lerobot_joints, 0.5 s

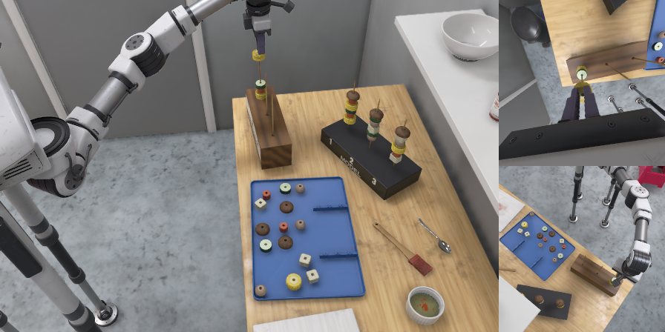R joints -33 104 79 39 89 107 15, 895 144 279, 1 0 -100, -39 -92 0, 10. Torso joints 492. Base. Camera 277 -837 1044, 33 58 -74, 84 -54 -5
{"j1.pos": -32.7, "j2.pos": 104.5, "j3.pos": 79.4, "j4.pos": 39.1, "j5.pos": 88.8, "j6.pos": 107.3, "j7.pos": 15.2, "grip.pos": 9, "t1.pos": 492.3, "forward.pos": 0.0, "left.pos": 0.0, "turn_left.pos": 0.0}

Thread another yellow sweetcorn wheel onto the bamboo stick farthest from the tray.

{"j1.pos": -33.2, "j2.pos": 102.4, "j3.pos": 80.0, "j4.pos": 40.3, "j5.pos": 89.1, "j6.pos": 105.8, "j7.pos": 14.8, "grip.pos": 9, "t1.pos": 490.8, "forward.pos": 0.1, "left.pos": 0.1, "turn_left.pos": 0.0}
